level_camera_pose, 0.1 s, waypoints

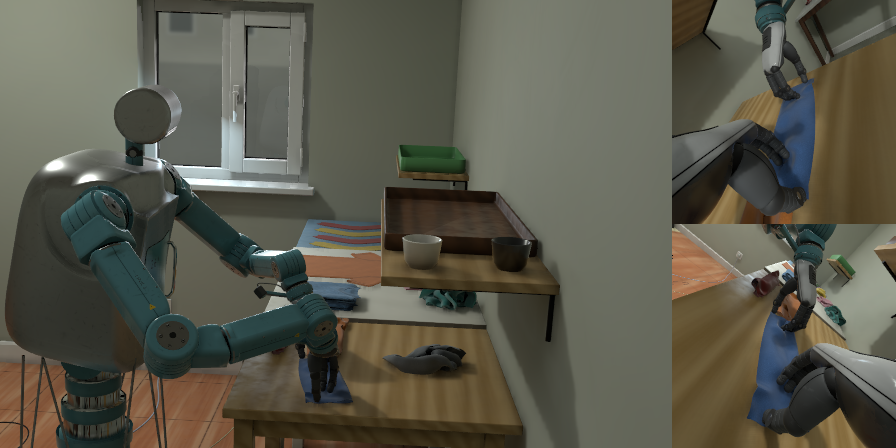R -4 694 1614, 0 100 0, 30 0 95, 37, tips 16 20 124, 21 73 125, 4 72 125. L -32 695 1806, 0 100 0, -70 0 71, 44, tips 16 -18 123, 21 -77 125, 4 -77 124. Base. Camera 710, 1 21 98, 100 -4 0
R499674654500600500530500595037t500500500i500500500m500500500 L492674701500600500430500571044t500500500i500500500m500500500 B500500500

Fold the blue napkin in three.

R499674653500600500530500595012t500517497i499490498m500496499 L491675702500600500431500572007t501475496i501516498m500510499
